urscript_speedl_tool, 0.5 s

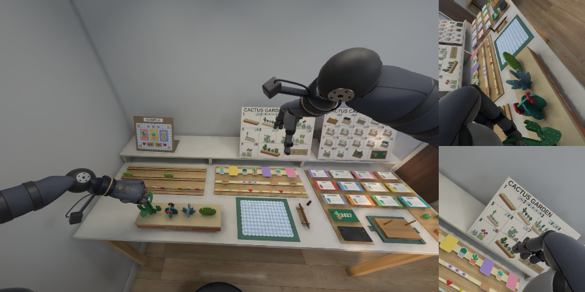R 184 261 339, 0 100 0, 8 0 100, 96, tips 15 -12 123, 21 106 124, 4 106 125, -13 107 122, -28 104 102. L -307 558 293, 4 98 21, -100 5 -3, 0, tips 16 -38 124, 17 -52 125, 7 -45 63, -10 -43 56, -22 -42 51. Base. Head 5 41. Camera 728, 0 66 75, 100 0 0

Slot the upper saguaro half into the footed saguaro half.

speedl(in_tool([0.000, 0.000, 0.000, 0.00, 0.00, 0.00]), a=5) # right
rq_move(0) # right
set_thumb([0.000, 0.000, 0.000]) # right
set_index([0.000, 0.000, 0.000]) # right
set_middle([0.000, 0.000, 0.000]) # right
set_ring([0.000, 0.000, 0.000]) # right
set_little([0.000, 0.000, 0.000]) # right
speedl(in_tool([0.003, 0.000, 0.011, 0.00, 0.00, 0.00]), a=5) # left
rq_move(255) # left
set_thumb([-0.002, -0.001, 0.000]) # left
set_index([-0.001, -0.003, 0.001]) # left
set_middle([0.000, 0.000, 0.000]) # left
set_ring([0.000, 0.000, 0.000]) # left
set_little([0.000, 0.000, 0.000]) # left
set_base([0.000, 0.000, 0.000])
set_head([0.00, 0.00])
